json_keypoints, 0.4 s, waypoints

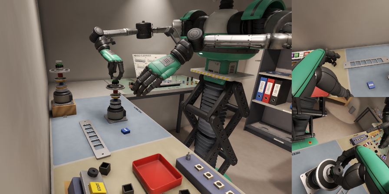R 524 -167 226, 0 1 -100, -53 85 1, 21, tips 15 28 124, 25 64 125, 6 64 125, -10 43 56, -22 42 51. L 506 135 252, 13 -46 -88, -97 -26 0, 96, tips 15 12 123, 21 -106 124, 4 -106 125, -13 -107 122, -28 -104 102. Base. Camera 798 660 408, -46 -83 -31, -88 47 5
{"right": {"points": [524.0, -168.2, 345.7, 535.1, -184.4, 225.5, 513.3, -149.2, 225.9], "thumb": [15.1, 27.8, 124.1], "index": [24.8, 64.1, 125.4], "middle": [5.8, 64.5, 125.0], "ring": [-10.4, 43.0, 55.8], "little": [-22.1, 42.2, 51.0]}, "left": {"points": [490.9, 190.2, 356.8, 450.2, 119.4, 251.4, 562.2, 149.6, 251.7], "thumb": [15.0, 12.0, 123.1], "index": [21.1, -105.6, 124.2], "middle": [4.0, -106.2, 125.3], "ring": [-12.5, -106.9, 121.5], "little": [-28.2, -104.4, 102.2]}, "base": [0.0, 0.0, 0.000]}

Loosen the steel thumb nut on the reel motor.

{"right": {"points": [524.9, -166.8, 345.9, 536.9, -168.4, 225.8, 511.3, -164.7, 226.0], "thumb": [16.0, 45.6, 119.2], "index": [22.8, 54.1, 122.4], "middle": [6.2, 55.0, 121.0], "ring": [-10.6, 43.2, 55.6], "little": [-21.5, 41.8, 51.2]}, "left": {"points": [491.6, 190.4, 357.6, 450.8, 119.8, 252.2, 562.8, 150.1, 252.4]}, "base": [-0.1, 0.3, 0.000]}
